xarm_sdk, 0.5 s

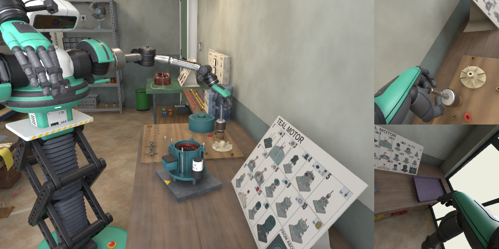R 461 -212 424, 0 0 -100, 100 0 0, 96, tips 15 -12 123, 21 106 124, 4 106 125, -13 107 122, -28 104 102. L 456 608 159, -1 -1 -100, -99 -15 1, 12, tips 17 -28 106, 18 -65 108, 6 -44 74, -10 -40 66, -22 -39 60. Base. Camera 1041 -469 539, -56 75 -35, 80 60 0
right.set_servo_cartesian([461.4, -211.9, 424.1, -179.9, 0.0, 89.9])
right.set_gripper_position(850)
right.move_thumb(15.0, -12.0, 123.1)
right.move_index(21.1, 105.6, 124.2)
right.move_middle(4.0, 106.3, 125.3)
right.move_ring(-12.5, 106.7, 121.6)
right.move_little(-28.1, 104.4, 102.2)
left.set_servo_cartesian([456.2, 608.1, 158.6, 179.6, -0.6, -81.2])
left.set_gripper_position(103)
left.move_thumb(17.3, -27.9, 106.2)
left.move_index(17.7, -65.4, 108.0)
left.move_middle(6.1, -43.6, 74.2)
left.move_ring(-9.9, -40.1, 66.1)
left.move_little(-21.6, -39.1, 59.9)
base.move(0.0, 0.0, 0.0)

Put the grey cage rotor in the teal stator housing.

right.set_servo_cartesian([461.1, -212.3, 424.2, -179.9, 0.0, 89.9])
left.set_servo_cartesian([457.4, 608.9, 158.6, 179.7, -0.5, -81.2])
left.set_gripper_position(40)
left.move_thumb(17.3, -32.9, 106.2)
left.move_index(17.7, -60.2, 108.1)
left.move_middle(6.0, -43.9, 74.9)
left.move_ring(-9.3, -40.1, 65.9)
left.move_little(-21.5, -39.2, 59.9)
